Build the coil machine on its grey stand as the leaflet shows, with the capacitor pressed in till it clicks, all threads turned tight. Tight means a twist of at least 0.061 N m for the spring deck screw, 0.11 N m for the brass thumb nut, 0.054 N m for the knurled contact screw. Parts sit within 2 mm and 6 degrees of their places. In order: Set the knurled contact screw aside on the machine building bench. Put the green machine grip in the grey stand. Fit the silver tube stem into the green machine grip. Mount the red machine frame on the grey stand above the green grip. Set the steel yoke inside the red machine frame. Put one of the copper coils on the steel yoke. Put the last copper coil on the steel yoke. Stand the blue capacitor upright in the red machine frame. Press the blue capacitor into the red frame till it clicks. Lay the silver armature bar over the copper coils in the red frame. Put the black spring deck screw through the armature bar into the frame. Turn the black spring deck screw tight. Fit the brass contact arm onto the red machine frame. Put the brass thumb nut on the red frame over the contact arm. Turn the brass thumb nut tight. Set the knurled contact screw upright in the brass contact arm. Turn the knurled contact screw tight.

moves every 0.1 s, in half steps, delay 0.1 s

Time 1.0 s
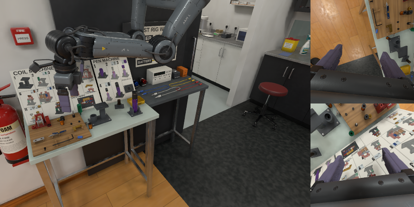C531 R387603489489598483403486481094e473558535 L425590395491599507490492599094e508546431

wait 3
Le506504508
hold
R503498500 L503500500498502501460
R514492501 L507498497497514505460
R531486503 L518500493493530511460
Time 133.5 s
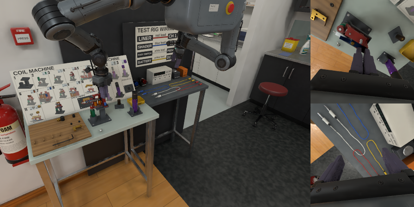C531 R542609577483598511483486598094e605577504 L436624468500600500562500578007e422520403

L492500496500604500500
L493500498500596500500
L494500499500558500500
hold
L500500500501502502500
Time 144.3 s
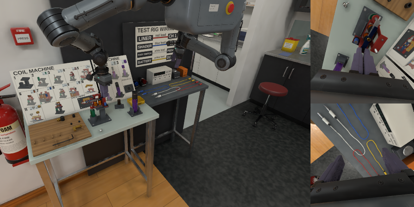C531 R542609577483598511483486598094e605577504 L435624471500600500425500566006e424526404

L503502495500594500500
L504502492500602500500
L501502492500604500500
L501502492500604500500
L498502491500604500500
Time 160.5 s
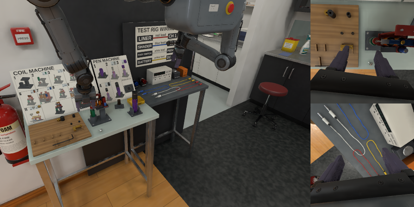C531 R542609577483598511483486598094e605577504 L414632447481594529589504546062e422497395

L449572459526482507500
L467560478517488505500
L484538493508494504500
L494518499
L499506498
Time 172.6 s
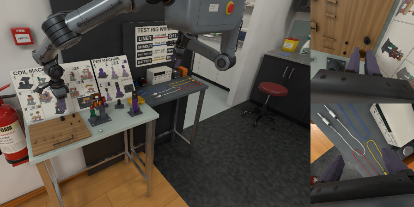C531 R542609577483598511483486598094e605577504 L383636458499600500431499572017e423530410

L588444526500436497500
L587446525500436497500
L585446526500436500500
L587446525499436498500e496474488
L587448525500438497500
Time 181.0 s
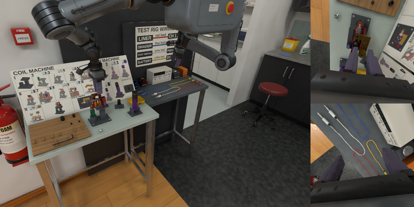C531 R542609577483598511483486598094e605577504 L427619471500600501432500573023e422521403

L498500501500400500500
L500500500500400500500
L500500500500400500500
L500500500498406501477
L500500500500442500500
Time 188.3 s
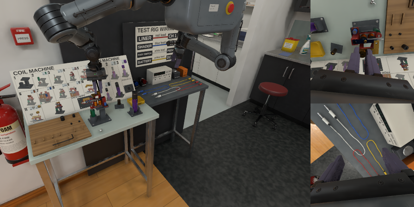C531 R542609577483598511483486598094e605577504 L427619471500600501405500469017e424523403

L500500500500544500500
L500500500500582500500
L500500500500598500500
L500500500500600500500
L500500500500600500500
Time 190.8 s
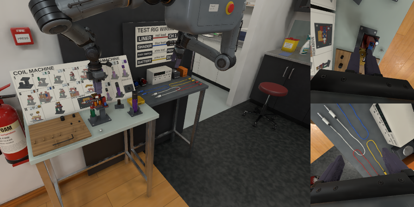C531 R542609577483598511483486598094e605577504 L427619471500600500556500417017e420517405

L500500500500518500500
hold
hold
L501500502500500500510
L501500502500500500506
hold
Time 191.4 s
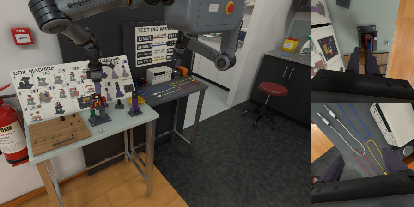C531 R542609577483598511483486598094e605577504 L427619471499600500534500406017e420517405

hold
L500500500500492500500
L499500498500456500500
L499500498500418500500
L500500500500402500500
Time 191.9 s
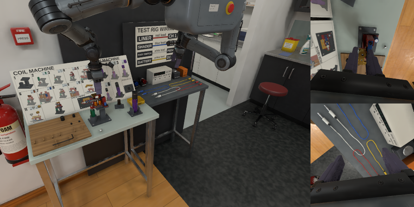C531 R542609577483598511483486598094e605577504 L427619471500600500555500416023e420517405

L500500500500400500500
L502500499500400500500
L502500499500400500500
L500500500500400500500
L500500500500400500500
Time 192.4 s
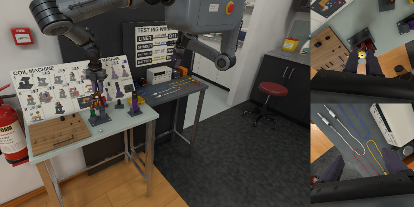C531 R542609577483598511483486598094e605577504 L427619471500600500600500498023e420518405

L500500500500400500500
L500500500500400500500
L500500500500398500500
L500500500500398500500
L500500500500400500500
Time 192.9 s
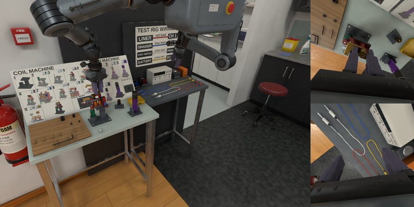C531 R542609577483598511483486598094e605577504 L427619471500600500558500582023e421519404

L500500500500400500500
L501500502500400500500
L501500502500400500500
L500500500500398500500
L500500500498398501500
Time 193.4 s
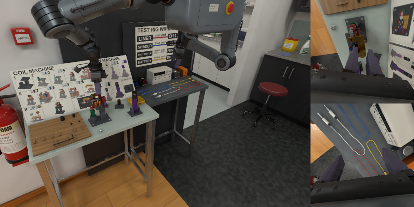C531 R542609577483598511483486598094e605577504 L427619471500600501465500594023e422520404

L500500500500400500500
L500500500500400500500
L499500498500400500500
L498500501500400500500
L500500500500400500500
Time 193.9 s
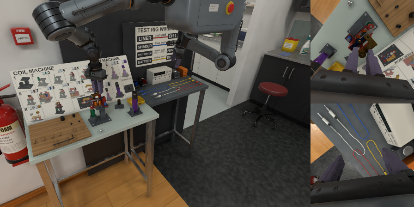C531 R542609577483598511483486598094e605577504 L427619471500600500403500523023e423522403

L500500500500406500477
L500500500500442500500
hold
hold
hold
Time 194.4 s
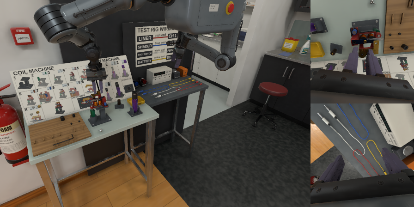C531 R542609577483598511483486598094e605577504 L427619471500600500405500469018e424523403

L500500500500500500500
L500500500500506500500
L500500500500542500500
L500500500500582500500
L500500500500598500500
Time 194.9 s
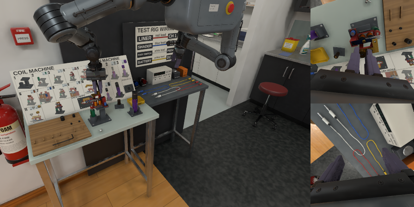C531 R542609577483598511483486598094e605577504 L427619471500600500400500492017e423523403

L500500500500600500500
L500500500500602500500
L500500500500602500500
L500500500500600500500
L500500500500600500500
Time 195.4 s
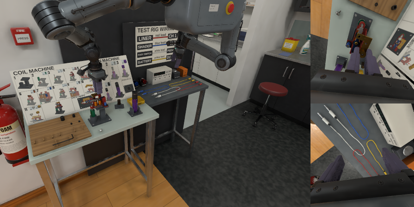C531 R542609577483598511483486598094e605577504 L427619471500600501437500578017e422521403

L500500500500600500500
L500500500500600500500
L500500500500600500500
L500500500500602500500
L500500500500602500500
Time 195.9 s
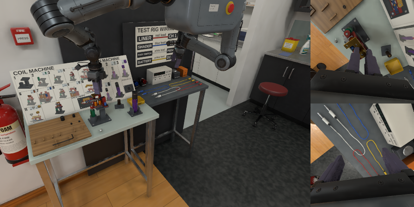C531 R542609577483598511483486598094e605577504 L427619471500600500529500596017e421519404

L500500500500600500500
L500500500500600500500
L500500500500600500500
L500500500500602500500
L500500500500602500500
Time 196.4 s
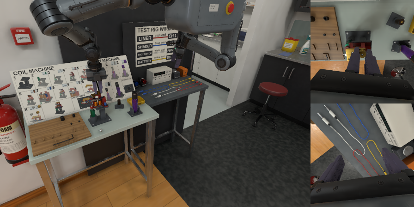C531 R542609577483598511483486598094e605577504 L427619471500600500596500529017e421518405

L500500500500600500500
L500500500500600500500
L500500500500600500500
L500500500500600500500
L500500500500600500500
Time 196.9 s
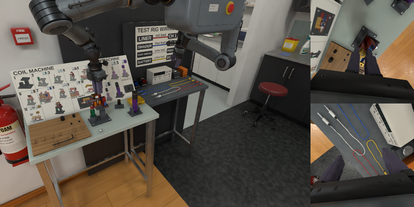C531 R542609577483598511483486598094e605577504 L427619471500600500578500437017e420517405

L500500500500594500500
L500500500500558500500
L500500500500520500500
hold
hold
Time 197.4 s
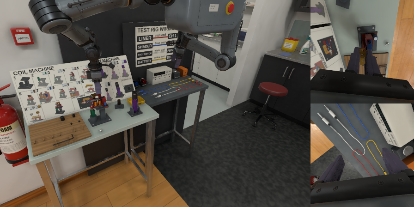C531 R542609577483598511483486598094e605577504 L427619471500600500533500406017e420517406

L500500500500498500510
L500500500500498500506
hold
hold
hold
hold
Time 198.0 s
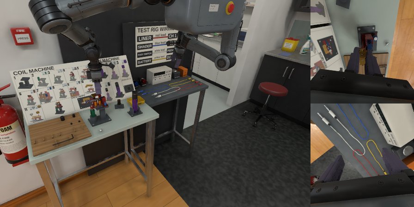C531 R542609577483598511483486598094e605577504 L427619471500600500534500406023e420517406

L500500500500494500500
L500500500500458500500
L500500500500418500500
L500500500500402500500
L500500500500400500500
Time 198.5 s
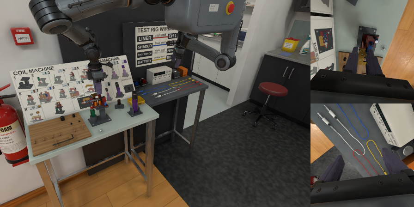C531 R542609577483598511483486598094e605577504 L427619471500600500562500422023e420517405

L500500500500400500500
L500500500500400500500
L500500500501398502500
L502500499500400500500
L502500499500400500500
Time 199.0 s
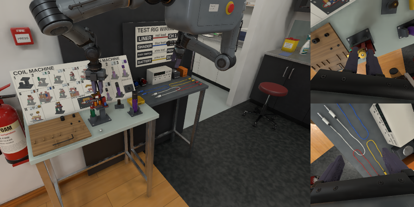C531 R542609577483598511483486598094e605577504 L427619471500600500600500508023e420518405

L498500501500400500500
L500500500500400500500
L500500500500400500500
L500500500500398500500
L500500500500398500500
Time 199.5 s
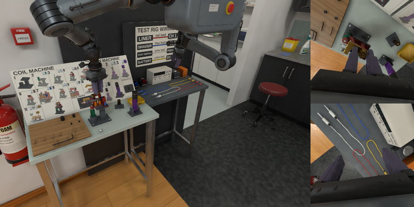C531 R542609577483598511483486598094e605577504 L427619471500600501550499587023e421519404

L501500502500400500500
L501500502499400498500
L500500500500400500500
L500500500500400500500
L500500500500400500500
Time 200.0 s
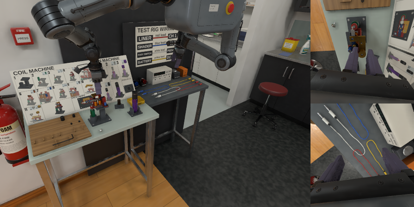C531 R542609577483598511483486598094e605577504 L427619471500600500456500590023e422520404

L500500500500400500500
L500500500500398500500
L500500500499398498500
L500500500499400498500
L500500500500408500477
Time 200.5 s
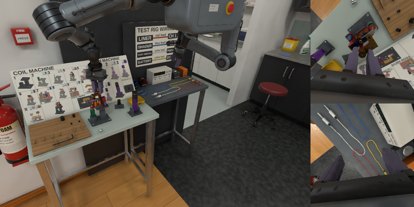C531 R542609577483598511483486598094e605577504 L427619471500600500401500513023e423522403

L500500500500444500500
L500500500500480500500
hold
hold
hold
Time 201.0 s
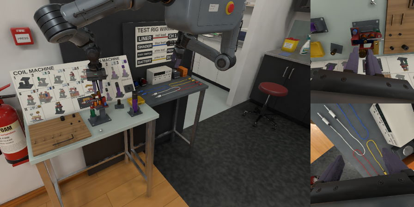C531 R542609577483598511483486598094e605577504 L427619471500600500405500468017e424523403

L500500500500508500500
L500500500500544500500
L500500500500582500500
L500500500500598500500
L500500500500600500500
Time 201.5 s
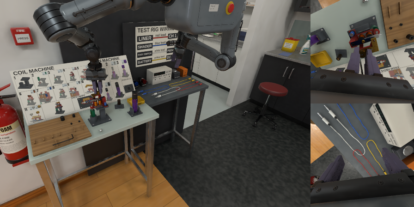C531 R542609577483598511483486598094e605577504 L427619471500600500400500501017e423522403

L500500500500600500500
L500500500500602500500
L500500500500602500500
L500500500500600500500
L500500500500600500500
